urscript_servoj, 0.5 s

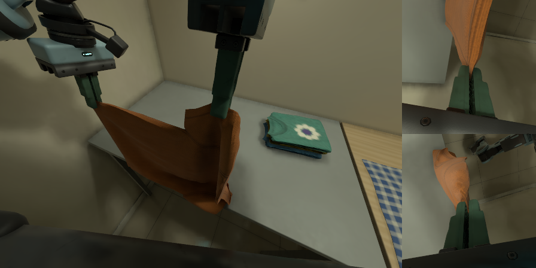R joints 148 15 -75 95 133 -103 20, 352 -4 1150, -22 7 -97, -93 30 23, 3. L joints 151 47 -100 102 115 -114 -54, 450 287 1067, -18 19 -97, -92 30 23, 3. Torso joints 357. Base. Head 6 49. Camera 209 8 1256, 66 7 -75, 10 -99 0
servoj([2.5816, 0.2533, -1.3168, 1.6509, 2.3163, -1.7981, 0.3422]) # right
rq_move(248) # right
servoj([2.6384, 0.8258, -1.7394, 1.7737, 2.0042, -1.9831, -0.9455]) # left
rq_move(248) # left
set_torso([0.357])
set_base([0.000, 0.000, 0.0000])
set_head([0.1002, 0.8512])

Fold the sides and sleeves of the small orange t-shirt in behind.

servoj([2.5462, 0.2611, -1.3317, 1.7649, 2.3482, -1.6921, 0.4187]) # right
rq_move(243) # right
servoj([2.6061, 0.8902, -1.7536, 1.8911, 2.0140, -1.9797, -0.9019]) # left
rq_move(242) # left
